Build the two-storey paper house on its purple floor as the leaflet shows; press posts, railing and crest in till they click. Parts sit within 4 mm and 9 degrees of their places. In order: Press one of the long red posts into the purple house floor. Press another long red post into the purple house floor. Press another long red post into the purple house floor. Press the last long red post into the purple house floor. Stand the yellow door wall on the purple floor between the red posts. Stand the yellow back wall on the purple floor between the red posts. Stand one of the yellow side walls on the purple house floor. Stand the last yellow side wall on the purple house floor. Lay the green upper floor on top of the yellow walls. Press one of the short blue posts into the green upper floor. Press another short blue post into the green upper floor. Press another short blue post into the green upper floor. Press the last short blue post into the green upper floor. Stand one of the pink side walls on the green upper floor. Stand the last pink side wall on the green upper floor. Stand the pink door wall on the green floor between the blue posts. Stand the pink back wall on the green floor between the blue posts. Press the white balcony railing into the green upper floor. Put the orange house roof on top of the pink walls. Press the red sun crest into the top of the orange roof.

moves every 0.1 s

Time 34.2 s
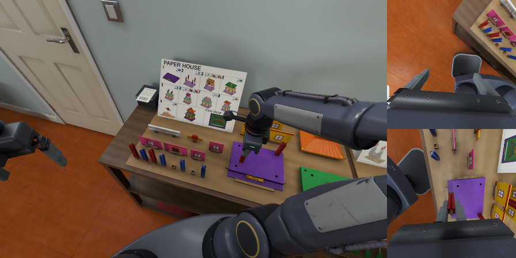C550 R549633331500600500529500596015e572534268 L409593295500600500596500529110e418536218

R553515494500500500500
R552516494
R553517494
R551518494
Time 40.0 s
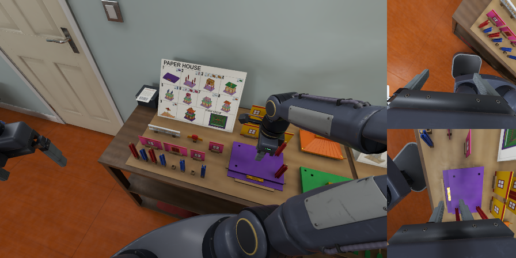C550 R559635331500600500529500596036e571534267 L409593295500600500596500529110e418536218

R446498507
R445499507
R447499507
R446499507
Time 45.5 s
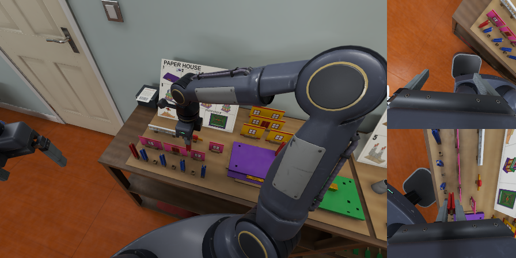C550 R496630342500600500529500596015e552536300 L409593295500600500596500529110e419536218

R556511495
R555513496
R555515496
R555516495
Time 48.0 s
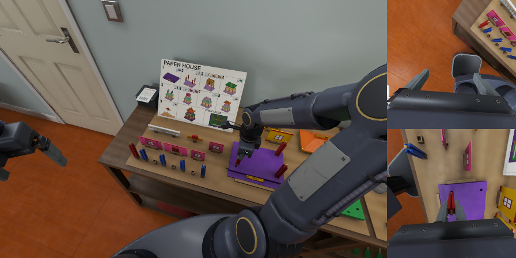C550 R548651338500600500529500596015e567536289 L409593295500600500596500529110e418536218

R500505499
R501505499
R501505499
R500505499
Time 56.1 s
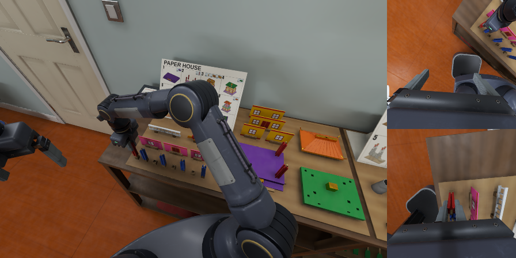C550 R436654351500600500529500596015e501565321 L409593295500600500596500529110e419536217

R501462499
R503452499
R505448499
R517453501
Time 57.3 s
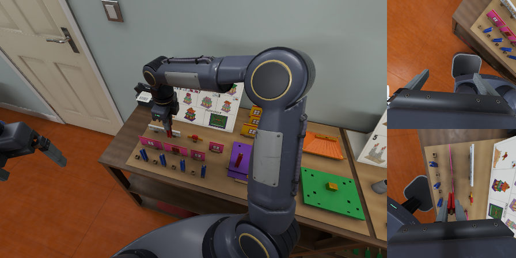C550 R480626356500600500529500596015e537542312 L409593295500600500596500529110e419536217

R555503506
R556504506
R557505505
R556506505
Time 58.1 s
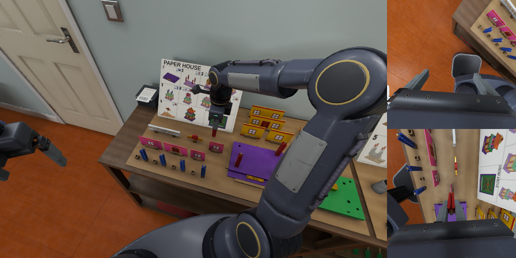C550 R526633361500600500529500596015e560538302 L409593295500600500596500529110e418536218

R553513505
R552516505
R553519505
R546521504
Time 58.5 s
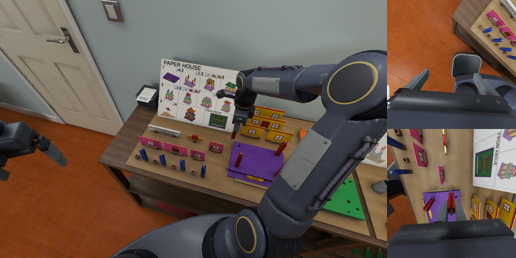C550 R547640364500600500529500596015e565539300 L409593295500600500596500529110e418536218

R538525503
R525525502
R512521501
R503513500
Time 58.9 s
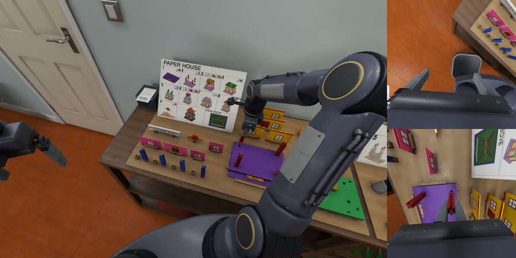C550 R556650365500600500529500596015e567542304 L409593295500600500596500529110e418536218

hold
R500500499
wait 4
R499499499
hold
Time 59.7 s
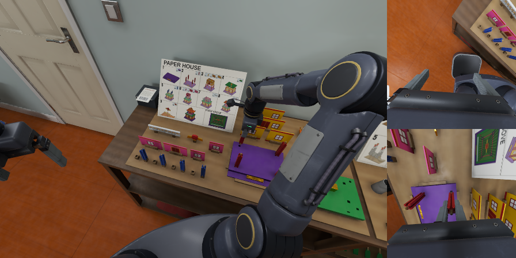C550 R556650365500600500529500596015e567542305 L409593295500600500596500529110e418536218

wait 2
R500500499
R500502498
R500504498
R500505499
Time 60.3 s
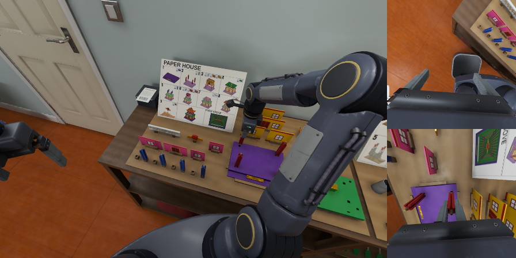C550 R556651365500600500529500596015e567543305 L409593295500600500596500529110e418536218

R500505499
R500505499
R500505499
R500505499
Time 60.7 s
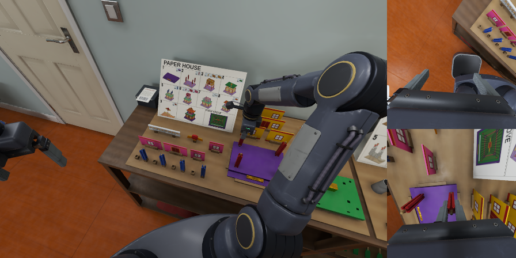C550 R556654365500600500529500596015e567543307 L409593295500600500596500529110e418536218

R500505499
R501505499
R500506499
R500505499
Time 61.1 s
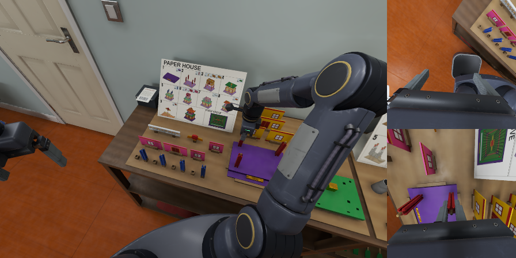C550 R556656365500600500529500596015e567544308 L409593295500600500596500529110e418536218

R500505499
R500505499
R501505499
R501508499
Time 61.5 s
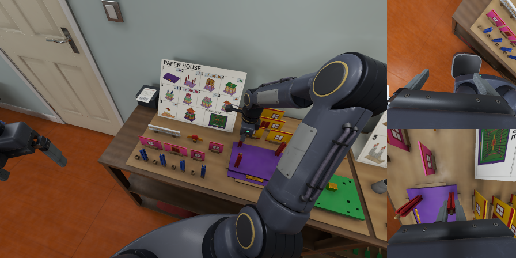C550 R556657365500600500529500596015e567545309 L409593295500600500596500529110e418536218

R501510499
R500499499
hold
hold
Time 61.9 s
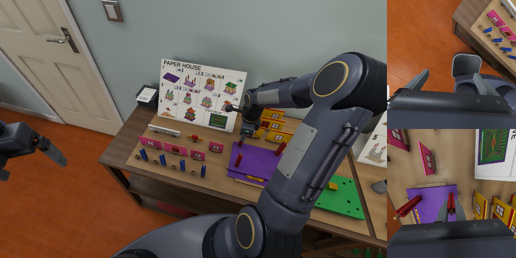C550 R556657365500600500529500596015e567545309 L409593295500600500596500529110e418536218

hold
hold
hold
R500499499500500500513
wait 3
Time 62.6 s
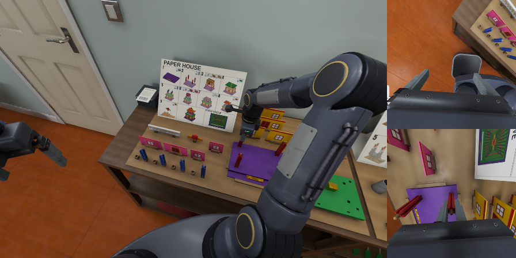C550 R556657365500600500529500596022e567545309 L409593295500600500596500529110e418536218

hold
hold
R500498499
R500491499
R500481499
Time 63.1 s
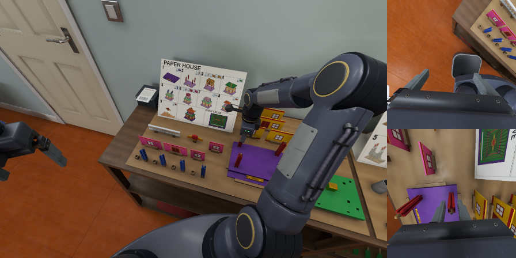C550 R556656364500600500529500596028e567544308 L409593295500600500596500529110e418536217

R501468500
R502459501
R511458508
R523463517
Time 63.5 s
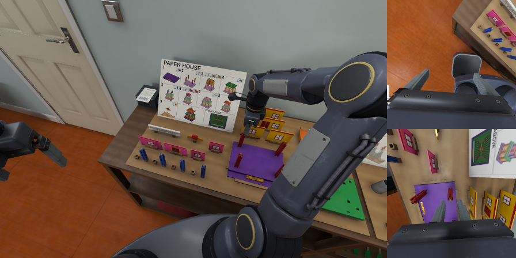C550 R557641366500600500529500596028e568540301 L409593295500600500596500529110e418536218

R534477526
R539490531
R542502533
R542508533
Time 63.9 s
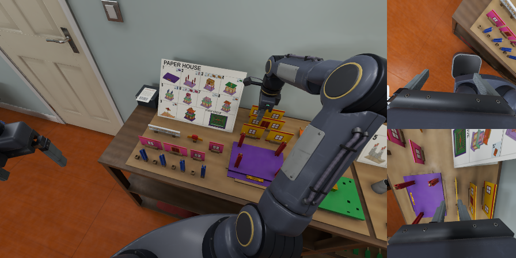C550 R570635377500600500529500596028e570545307 L409593295500600500596500529110e418536218

R541515531
R539519530
R532524525
R524526519501499500500
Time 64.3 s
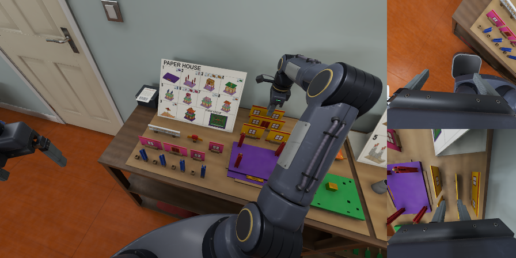C550 R588643391500600499529501596028e574556319 L409593295500600500596500529110e418536217

R514523510
R505516503
R500508499
hold
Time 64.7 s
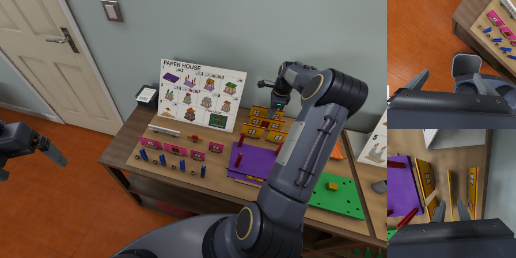C550 R592651394500600500528500596028e576561323 L409593295500600500596500529110e418536217

hold
hold
R499506500500500500497
R499513500
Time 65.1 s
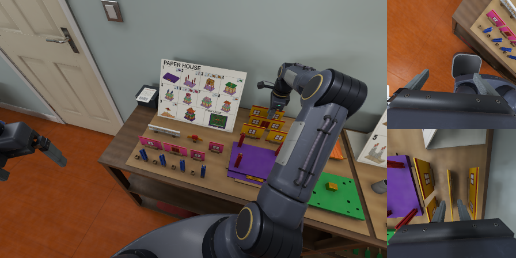C550 R592653394500600500528500596027e576562324 L409593295500600500596500529110e418536217

R499519499
R500521499
R500519499
R500513499
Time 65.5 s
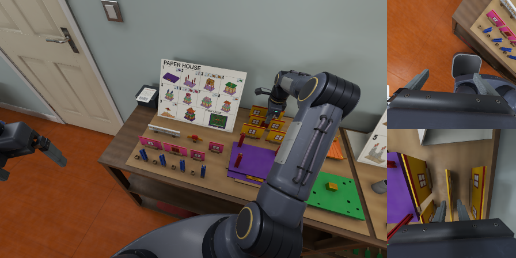C550 R592660394500600500528500596025e577565326 L409593295500600500596500529110e418536217

R500506499
hold
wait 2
R499499499500500500475
hold
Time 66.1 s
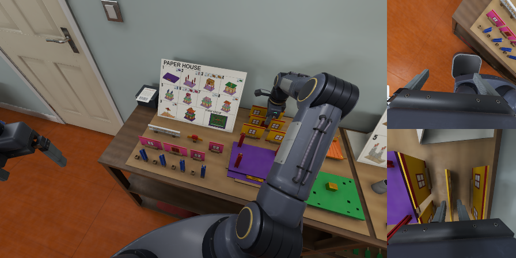C550 R592662394500600500528500596025e577566327 L409593295500600500596500529110e418536217

hold
hold
hold
hold
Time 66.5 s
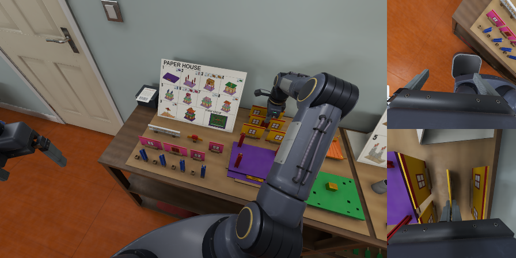C550 R592662394500600500528500596002e577566327 L409593295500600500596500529110e418536217

R500494499
R500486499
R500474499
R499463499
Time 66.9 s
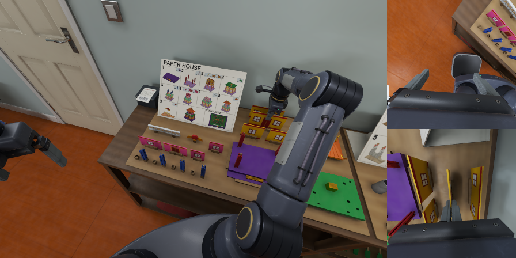C550 R592655394500600500528500596002e576564325 L409593295500600500596500529110e418536217

R497456493
R493455482
R489459471
R486465463
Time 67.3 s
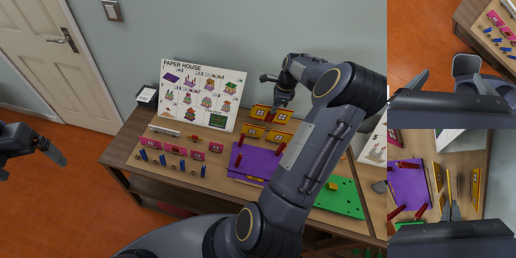C550 R589639388500600500528500596002e575553315 L409593295500600500596500529110e418536217

R484472458
R483476456
R482479453
R481482451
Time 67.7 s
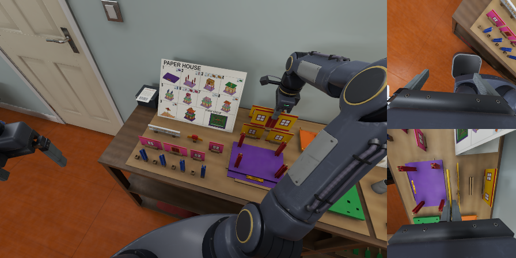C550 R581628367500600500528500596002e572541298 L409593295500600500596500529110e418536218

R481485451
R481487451
R481490450
R481493449500501500500
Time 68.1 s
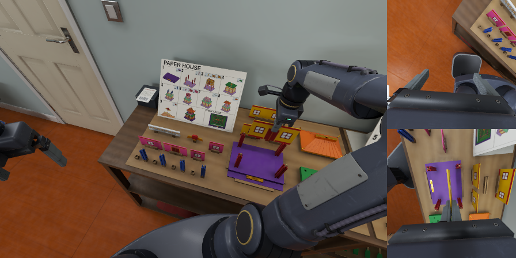C550 R575624350500600500528500596002e570534277 L409593295500600500596500529110e418536218

R482499453
R485506459
R489511471
R495514487
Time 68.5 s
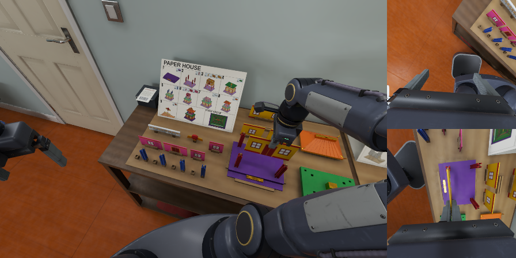C550 R568626333500600501529499596002e569533263 L409593295500600500596500529110e418536218

R498512496
hold
hold
hold
R501500500
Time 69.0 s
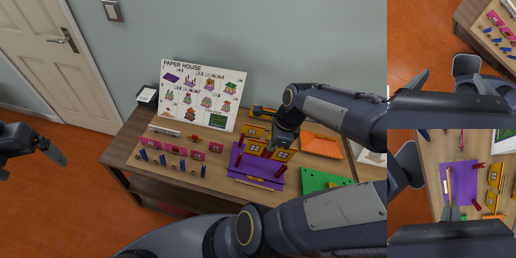C550 R568628332500600500529500596002e569533263 L409593295500600500596500529110e418536218

R501502500
R501504500
R500505499
R500505499
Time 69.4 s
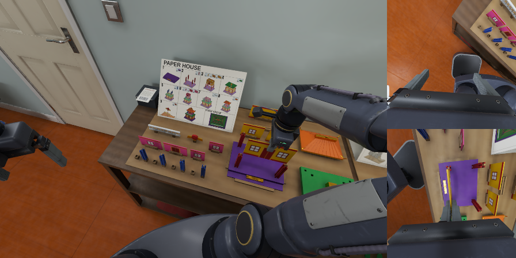C550 R568630333500600500529500596002e569533264 L409593295500600500596500529110e418536218

R500505499
R500505499
R500505499
R500506500
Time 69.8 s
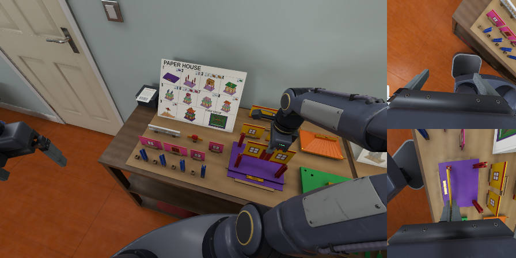C550 R568632332500600500529500596002e569533265 L409593295500600500596500529110e418536218

R500506500
R500505499
R500505499
R500504499
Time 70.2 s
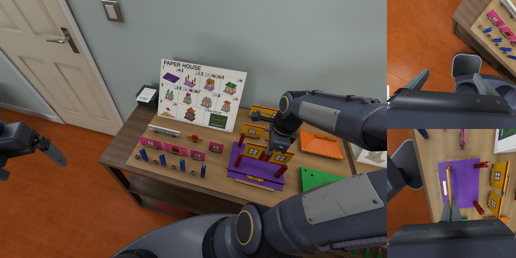C550 R568635332500600500529500596002e569533267 L409593295500600500596500529110e418536218

hold
hold
hold
R500504500
R500510499
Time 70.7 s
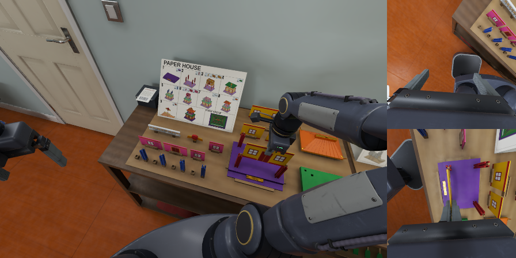C550 R568636333500600500529500596002e569533268 L409593295500600500596500529110e418536218

R500518499
R500523500
R500531499
R501536499
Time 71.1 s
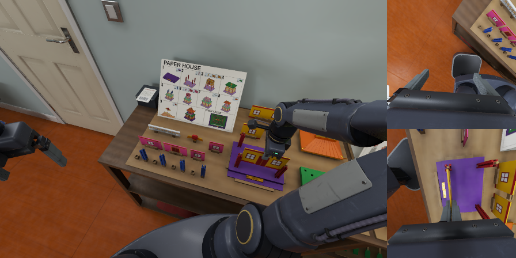C550 R568646333500600500529500596002e570534275 L409593295500600500596500529110e418536218

R501532499
R500522500
R500513499
R500508499
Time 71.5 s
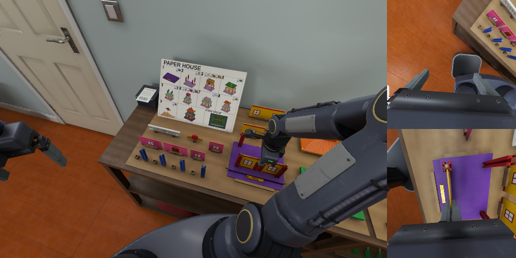C550 R568656332500600500529500596002e571536284 L409593295500600500596500529110e418536218

hold
hold
hold
R500500499500500500524
hold
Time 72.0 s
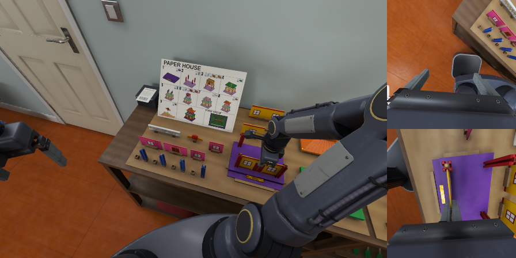C550 R568657332500600500529500596002e571536285 L409593295500600500596500529110e418536218

hold
hold
hold
hold
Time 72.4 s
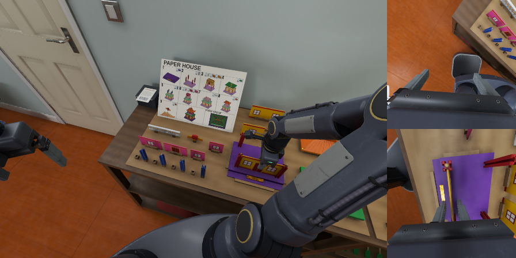C550 R568657332500600500529500596026e571536285 L409593295500600500596500529110e418536218

R500498500
R500491500
R500481500
R500468499
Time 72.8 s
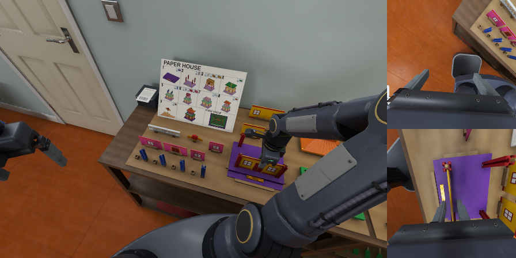C550 R568654333500600500529500596026e571535282 L409593295500600500596500529110e418536218

R501461502
R506460515
R511467529
R515479541
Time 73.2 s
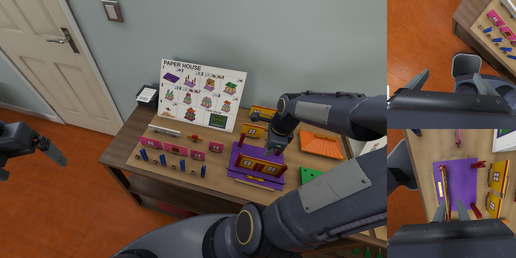C550 R570638339500600500529500596026e570534275 L409593295500600500596500529110e418536218

R517489547
R519496549
R519499549
R519502549
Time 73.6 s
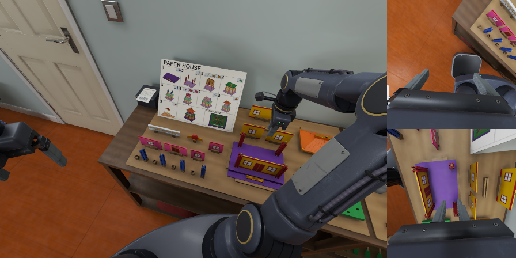C550 R578635359500600500529500596026e572538291 L409593295500600500596500529110e418536218

R519504549
R518506550
R518508548
R518510548
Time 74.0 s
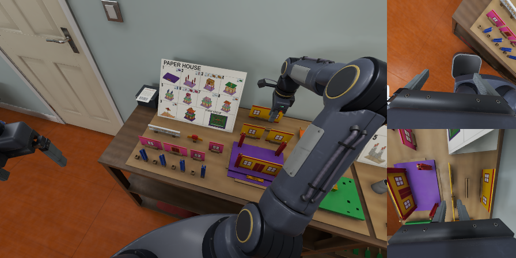C550 R584637377500600500529501596026e573548309 L409593295500600500596500529110e418536218

R518511547
R518512547
R518515546
R515516540
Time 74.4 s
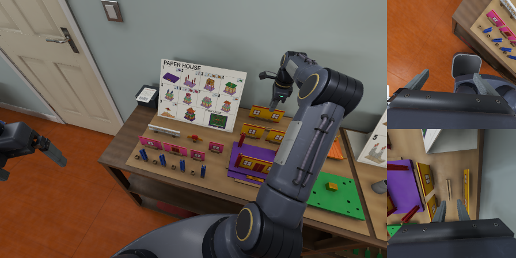C550 R593643399500600499529501596026e575564326 L409593295500600500596500529110e418536217

R513517534
R508515523
R505512513
R502506505
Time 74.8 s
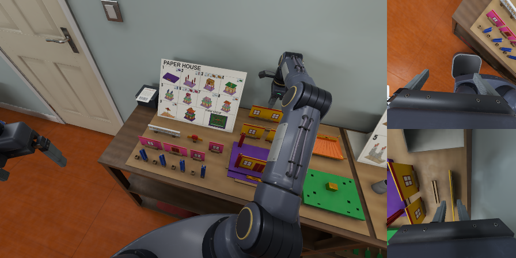C550 R597650410500600500529500596026e575579336 L409593295500600500596500529110e418536217

hold
R500499499
hold
R500500499
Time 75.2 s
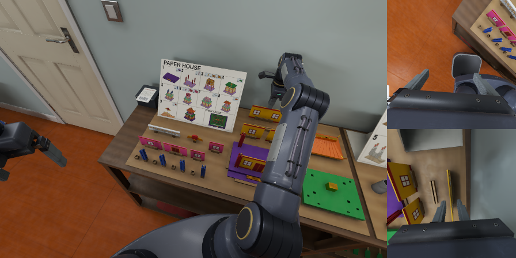C550 R597651410500600500529500596026e575580336 L409593295500600500596500529110e418536217

R500505499
R499512499
R499519499
R499522499
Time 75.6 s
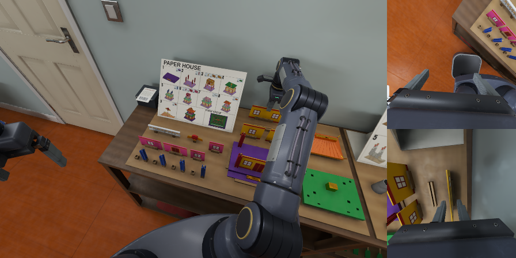C550 R597657410500600500529500596026e575581337 L409593295500600500596500529110e418536217

R500519498
R500512499
R500506499
hold
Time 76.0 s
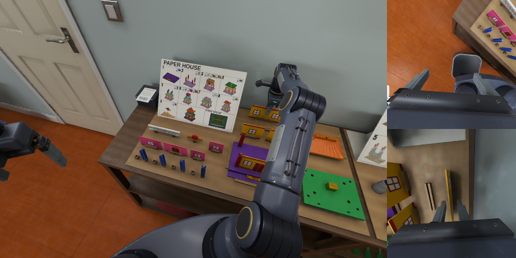C550 R597662410500600500529500596026e575583337 L409593295500600500596500529110e418536217

hold
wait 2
R500499499500500500474
hold
hold
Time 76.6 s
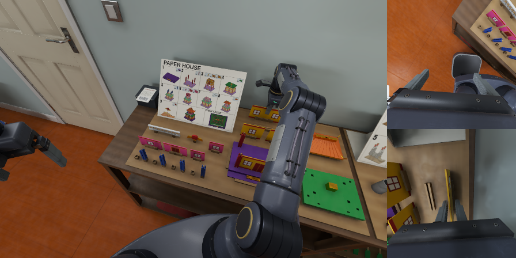C550 R597662410500600500529500596010e576583338 L409593295500600500596500529110e418536217

hold
hold
R499499499
R499497499
R499490499
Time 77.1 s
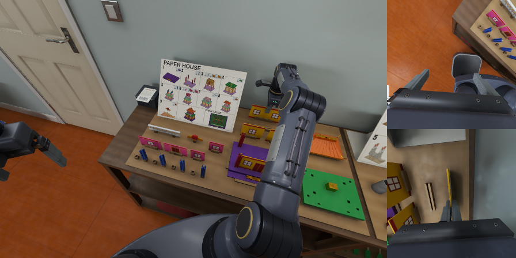C550 R597662410500600500529500596002e575583337 L409593295500600500596500529110e418536217

R500481499
R500468499
R498459496
R494456485
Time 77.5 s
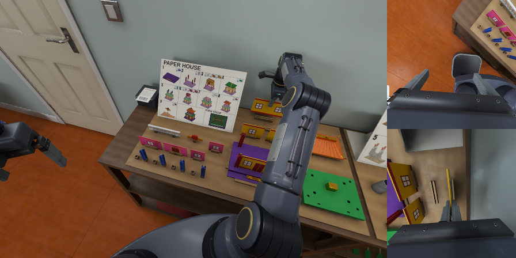C550 R596648409500600500529500596002e575579336 L409593295500600500596500529110e418536217

R489459472
R486465463
R483469459
R482474457
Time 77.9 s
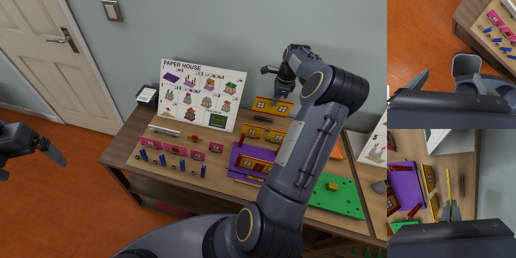C550 R592636397500600501529499596002e574559322 L409593295500600500596500529110e418536217

R481476455
R482479453
R481481453
R481484453
